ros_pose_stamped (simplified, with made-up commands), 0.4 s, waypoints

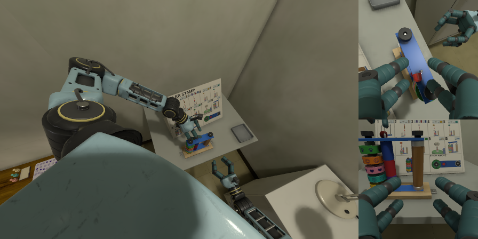R 369 -30 86, 50 86 -5, 86 -50 0, 46, tips 19 -31 131, 19 31 131, -19 31 131, -19 -31 131. L 373 146 211, 24 -53 -81, -82 -56 13, 25, tips 19 20 131, 19 -21 131, -19 -21 132, -19 21 132. Base. Head 39 58. Camera 106 45 788, 41 34 -85, 63 -77 0
right_pose: {position: {x: 0.3692, y: -0.0300, z: 0.0864}, orientation: {x: -0.628, y: -0.360, z: -0.598, w: 0.344}}
right_gripper: {position: 0.0458}
right_thumb: {thumb_x: 0.0187, thumb_y: -0.0310, thumb_z: 0.1313}
right_index: {index_x: 0.0186, index_y: 0.0311, index_z: 0.1307}
right_middle: {middle_x: -0.0186, middle_y: 0.0307, middle_z: 0.1305}
right_ring: {ring_x: -0.0186, ring_y: -0.0308, ring_z: 0.1307}
left_pose: {position: {x: 0.3728, y: 0.1464, z: 0.2113}, orientation: {x: 0.851, y: -0.427, z: 0.236, w: 0.194}}
left_gripper: {position: 0.0248}
left_thumb: {thumb_x: 0.0186, thumb_y: 0.0203, thumb_z: 0.1311}
left_index: {index_x: 0.0186, index_y: -0.0207, index_z: 0.1313}
left_middle: {middle_x: -0.0186, middle_y: -0.0209, middle_z: 0.1316}
left_ring: {ring_x: -0.0186, ring_y: 0.0209, ring_z: 0.1315}
base: {forward: 0.0000, left: 0.0000, turn_left: 0.000}
head: {pan: 0.688, tilt: 1.012}

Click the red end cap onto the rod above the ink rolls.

right_pose: {position: {x: 0.3689, y: -0.0309, z: 0.0866}, orientation: {x: -0.628, y: -0.360, z: -0.598, w: 0.343}}
right_gripper: {position: 0.0465}
right_index: {index_x: 0.0186, index_y: 0.0307, index_z: 0.1308}
right_middle: {middle_x: -0.0186, middle_y: 0.0310, middle_z: 0.1306}
right_ring: {ring_x: -0.0186, ring_y: -0.0311, ring_z: 0.1308}
left_pose: {position: {x: 0.3753, y: 0.1510, z: 0.2057}, orientation: {x: 0.854, y: -0.312, z: 0.324, w: 0.263}}
left_gripper: {position: 0.0246}
left_thumb: {thumb_x: 0.0186, thumb_y: 0.0202, thumb_z: 0.1311}
left_index: {index_x: 0.0186, index_y: -0.0201, index_z: 0.1311}
left_middle: {middle_x: -0.0186, middle_y: -0.0210, middle_z: 0.1315}
left_ring: {ring_x: -0.0186, ring_y: 0.0210, ring_z: 0.1315}
base: {forward: 0.0000, left: -0.0003, turn_left: 0.001}
head: {pan: 0.685, tilt: 1.012}
